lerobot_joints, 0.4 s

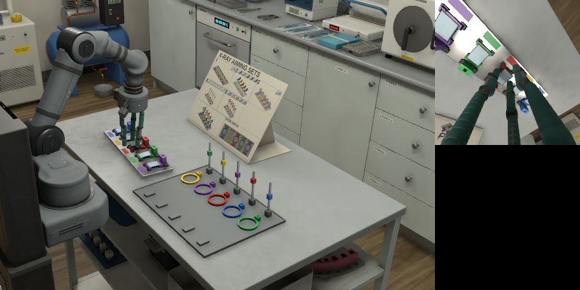R joints -89 77 25 100 -10 65 -93, 411 265 47, -2 11 -99, -99 12 4, 37. Torso joints 683. Base. Camera -405 -1285 951, 54 70 -47, 80 -60 2
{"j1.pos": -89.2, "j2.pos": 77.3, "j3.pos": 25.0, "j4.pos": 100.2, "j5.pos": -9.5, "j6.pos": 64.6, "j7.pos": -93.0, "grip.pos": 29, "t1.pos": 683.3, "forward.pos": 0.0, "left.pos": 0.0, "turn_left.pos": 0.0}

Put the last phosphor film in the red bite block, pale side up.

{"j1.pos": -88.5, "j2.pos": 77.1, "j3.pos": 26.1, "j4.pos": 100.1, "j5.pos": -9.3, "j6.pos": 64.5, "j7.pos": -93.4, "grip.pos": 27, "t1.pos": 683.3, "forward.pos": -0.1, "left.pos": 0.0, "turn_left.pos": 0.0}
